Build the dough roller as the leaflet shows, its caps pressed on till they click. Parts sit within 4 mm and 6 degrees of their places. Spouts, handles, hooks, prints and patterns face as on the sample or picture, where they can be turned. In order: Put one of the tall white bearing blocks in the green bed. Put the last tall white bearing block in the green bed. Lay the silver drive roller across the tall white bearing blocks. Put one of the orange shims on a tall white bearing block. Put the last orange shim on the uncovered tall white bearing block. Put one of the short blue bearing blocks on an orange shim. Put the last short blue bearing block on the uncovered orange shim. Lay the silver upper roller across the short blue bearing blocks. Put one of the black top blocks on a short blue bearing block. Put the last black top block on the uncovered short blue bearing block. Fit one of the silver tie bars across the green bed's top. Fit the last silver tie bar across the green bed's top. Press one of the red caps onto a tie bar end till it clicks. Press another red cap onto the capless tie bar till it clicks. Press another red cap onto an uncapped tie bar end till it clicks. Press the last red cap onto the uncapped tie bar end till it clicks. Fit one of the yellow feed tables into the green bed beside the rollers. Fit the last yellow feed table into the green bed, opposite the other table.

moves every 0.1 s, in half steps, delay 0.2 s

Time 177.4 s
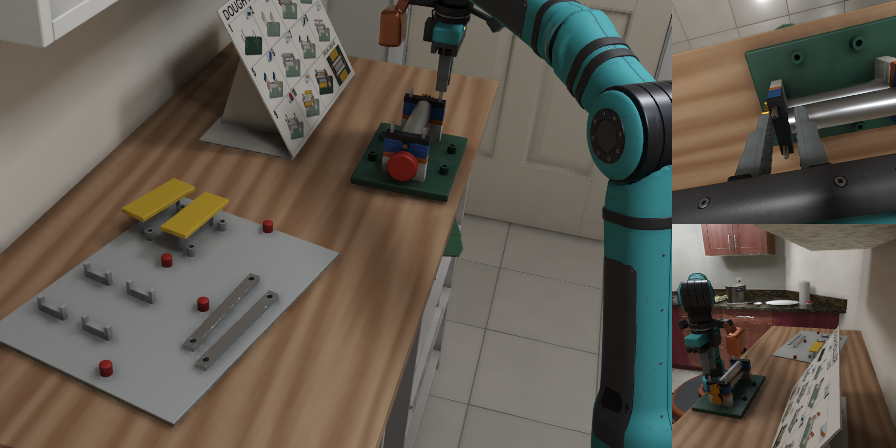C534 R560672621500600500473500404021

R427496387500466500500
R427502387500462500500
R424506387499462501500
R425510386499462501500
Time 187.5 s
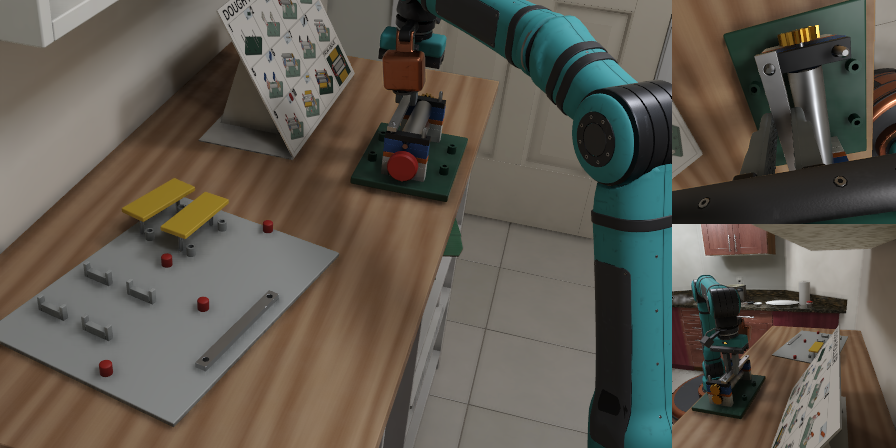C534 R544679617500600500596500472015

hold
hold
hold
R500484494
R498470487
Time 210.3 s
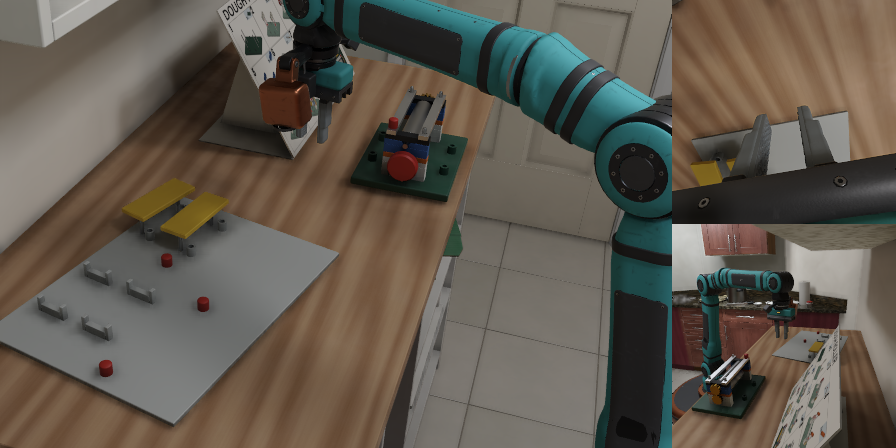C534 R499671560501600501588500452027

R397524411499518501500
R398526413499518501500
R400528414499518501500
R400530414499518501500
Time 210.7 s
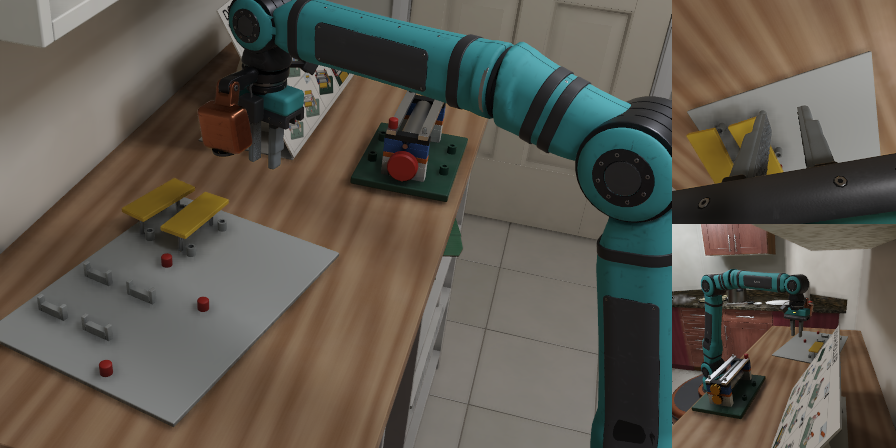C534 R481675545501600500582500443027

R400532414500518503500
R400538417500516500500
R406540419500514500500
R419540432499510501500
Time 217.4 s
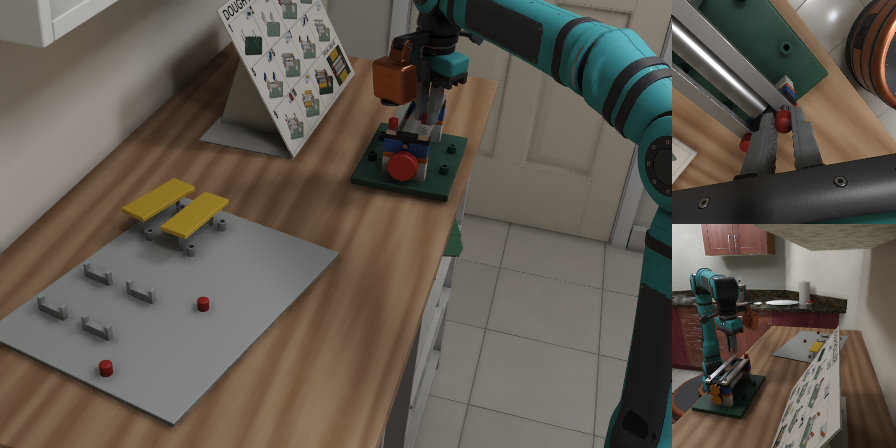C534 R550673587500600500569500427015

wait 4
R500498494
hold
hold
hold
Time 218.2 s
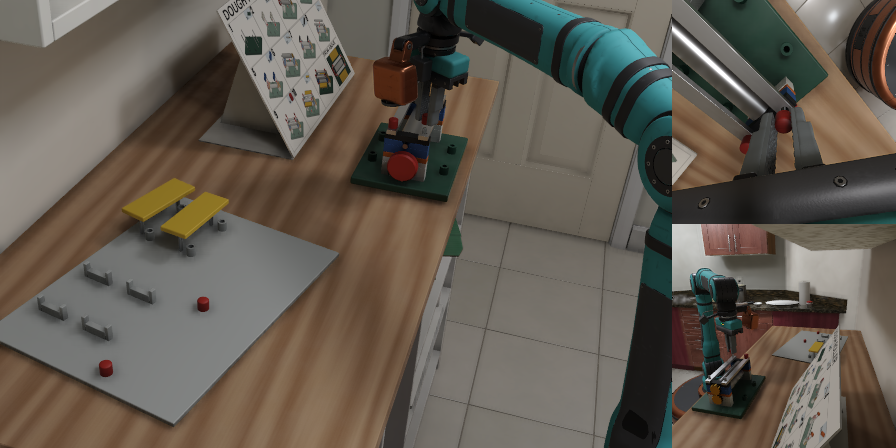C534 R550673587500600500568500427015

R500496497
hold
R500498497
R500504497
R500510497
R500514497
R501518496
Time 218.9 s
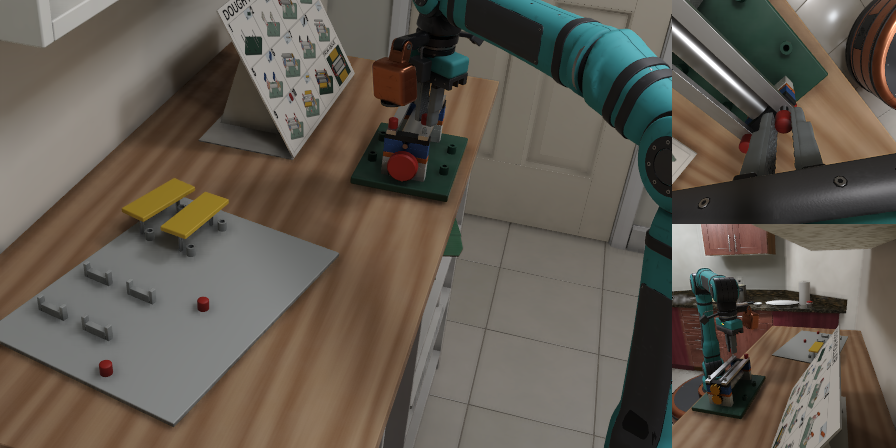C534 R550674587500600500568500427015

R501516496
R500514497
R500516497
R500522497
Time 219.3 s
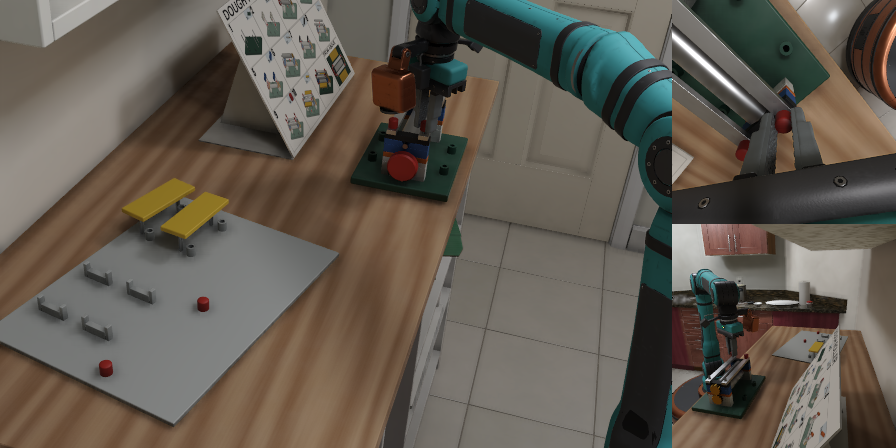C534 R550677587500600500568500427015

R500530497
R500538497
R500540497
hold
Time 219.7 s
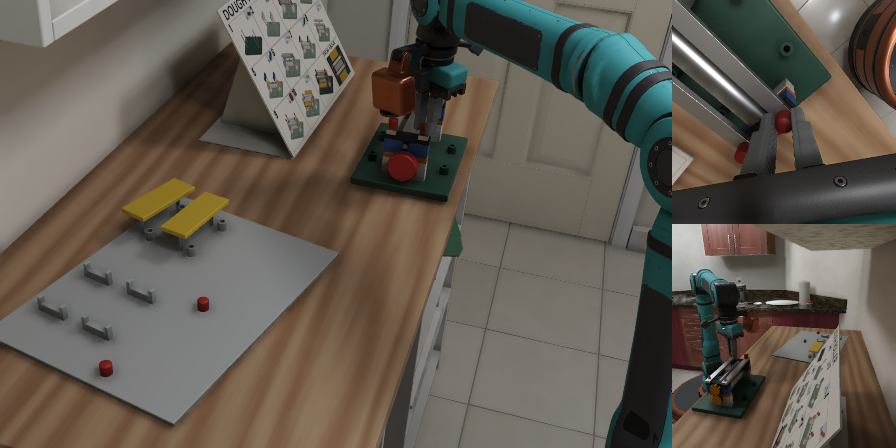C534 R550677587499600501568501427015

hold
R501516496
R501498496
R501492496
hold
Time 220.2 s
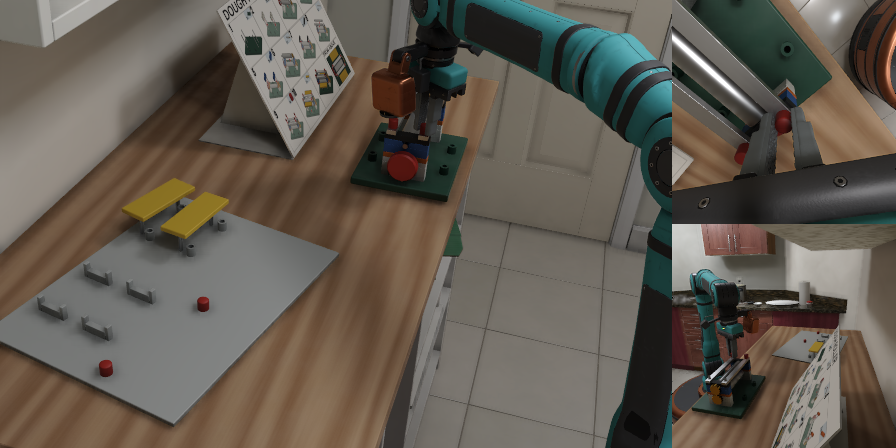C534 R550677587500600501568501427015

hold
hold
R501494496500500500510
R501492496500500500507
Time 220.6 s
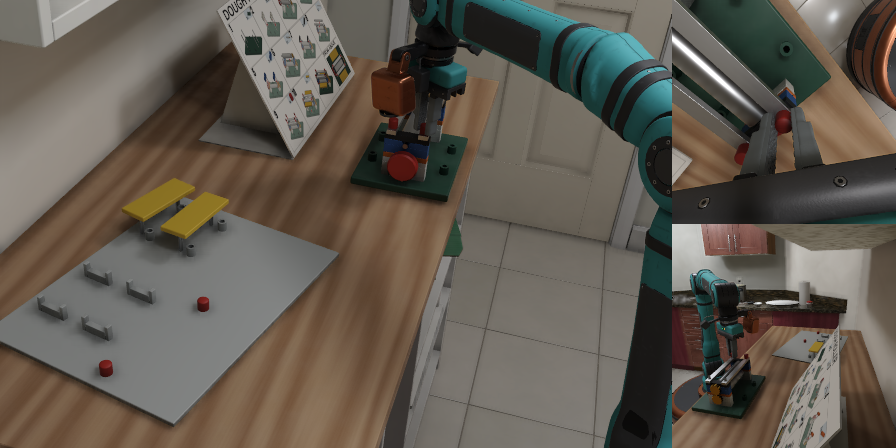C534 R550677587500600500568500427015

R501484496
R500474494
R489462485
R474456469
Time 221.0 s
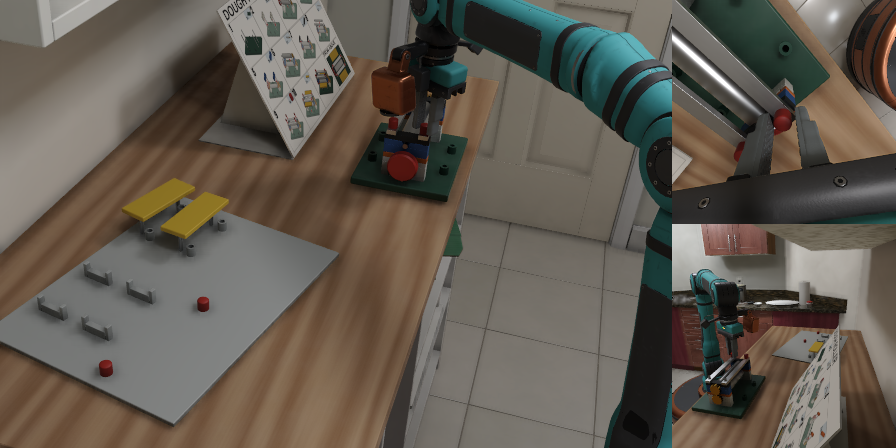C534 R550677587500600500569500427022

R451462441
R431476421
R419490405
R413500399500500500504
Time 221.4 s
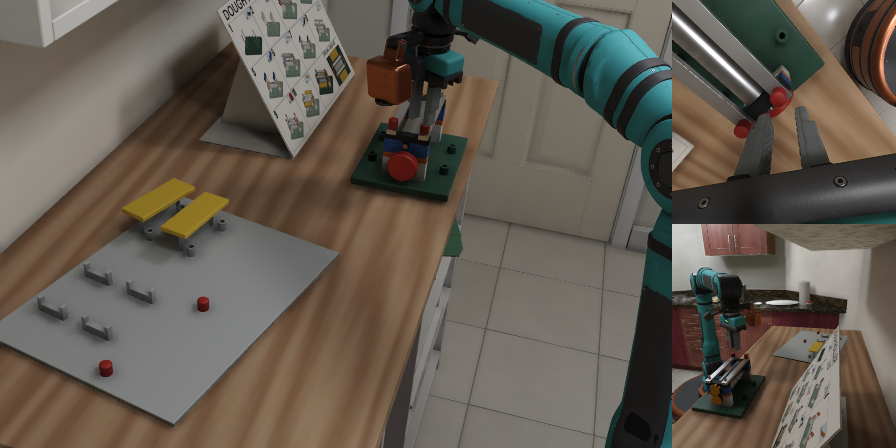C534 R544670581500600500568500427022

R413510399
R412514401499498501500
R413518399
R413520399
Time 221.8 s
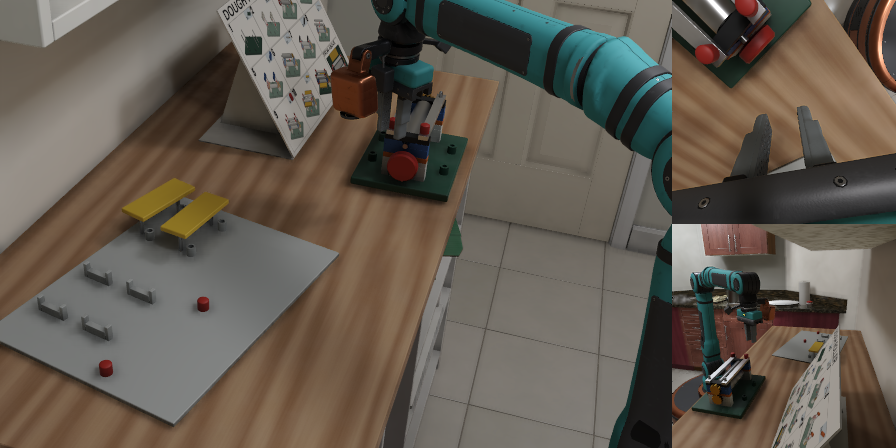C534 R531670566501600501568500427026

R413522399
R413524402499498501500
R413526402
R413526402
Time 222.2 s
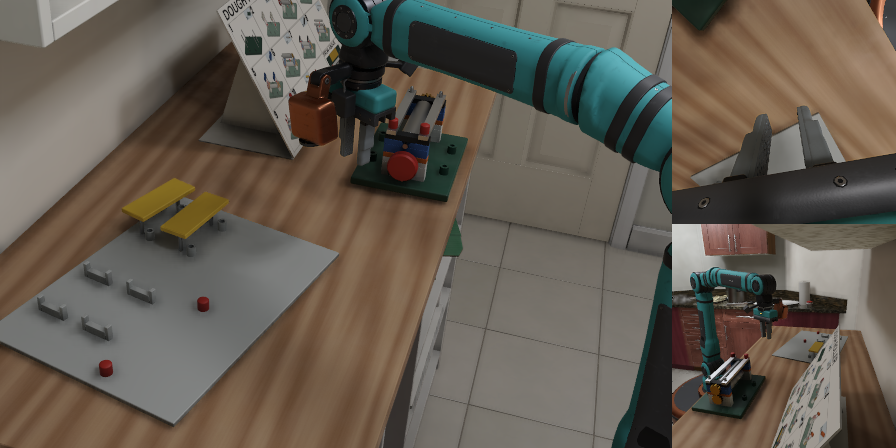C534 R516674550500600500569500428026

R413530402
R413530402
R413532402500498500500
R415534403
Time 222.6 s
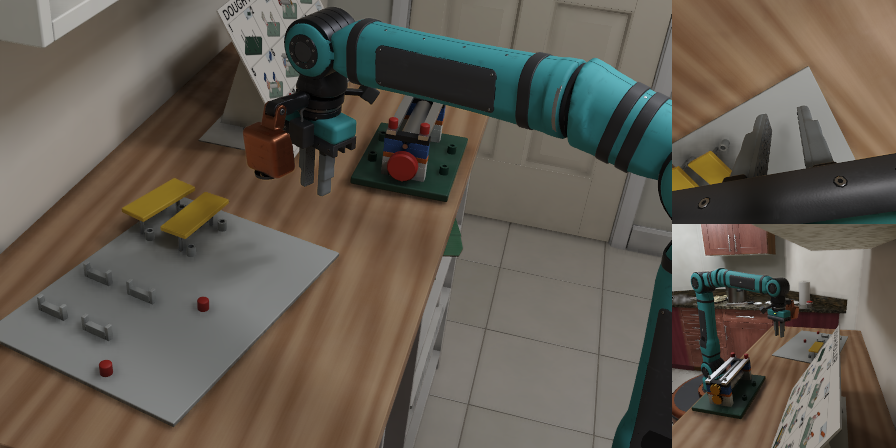C534 R501678533500600500570500428026

R415536403
R416536405499498501500
R416538405
R418540406
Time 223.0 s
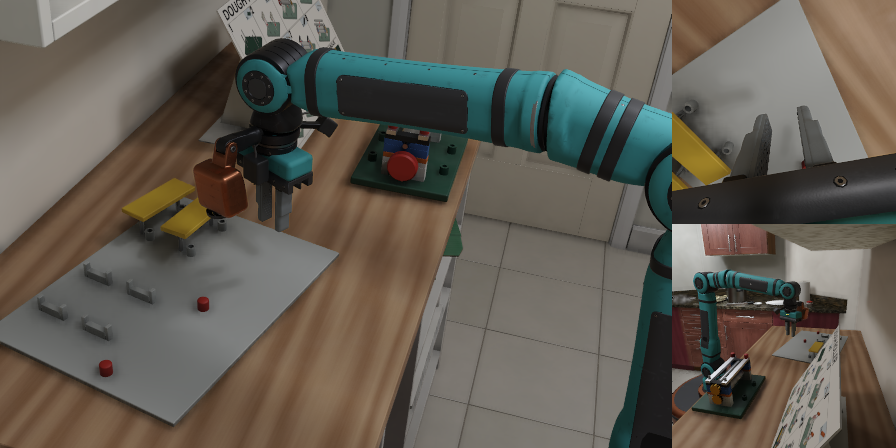C534 R486685517501600501570500429026

R422542413
R431542424
R451536444
R470528465
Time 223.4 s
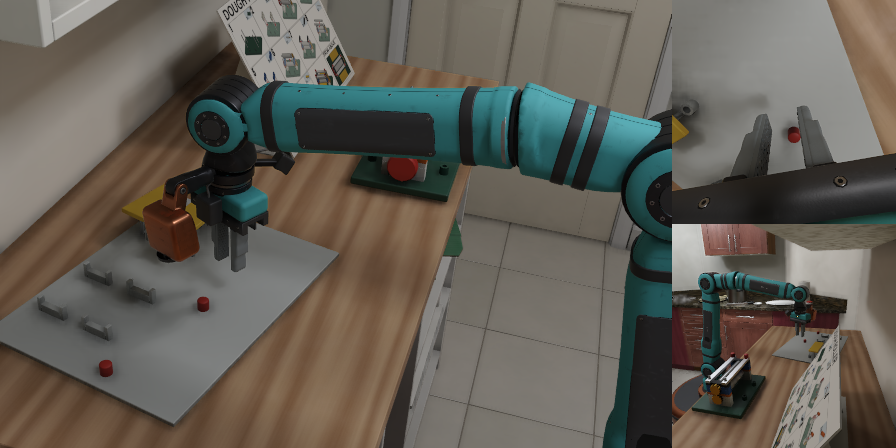C534 R470693499501600501571500429026

R488516484
hold
hold
hold
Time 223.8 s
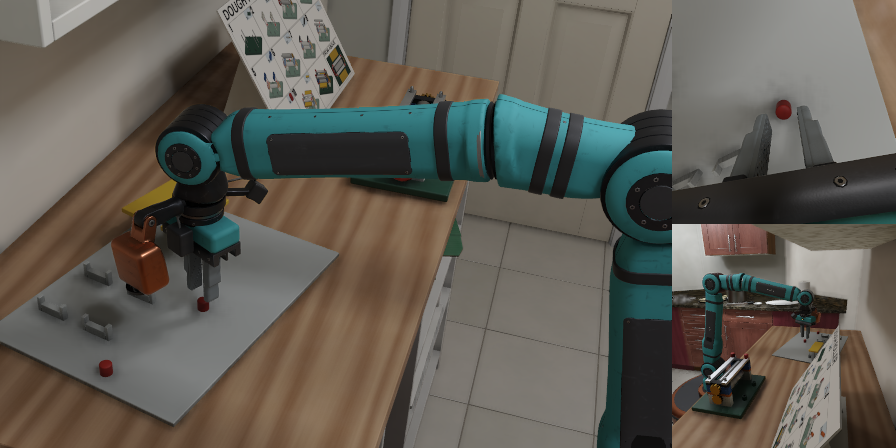C534 R464697493501600500571500429026

hold
hold
R503498503
hold
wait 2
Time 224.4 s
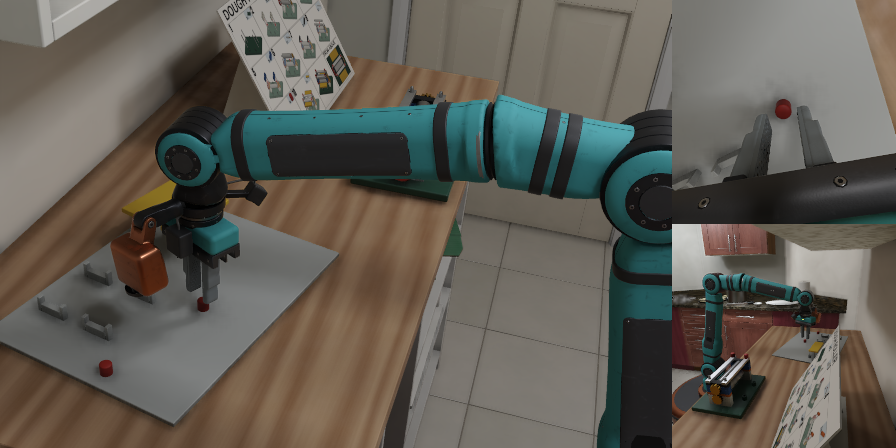C534 R464698493500600500571500429026

hold
R504506501
R504516501
R504522501
R503522500
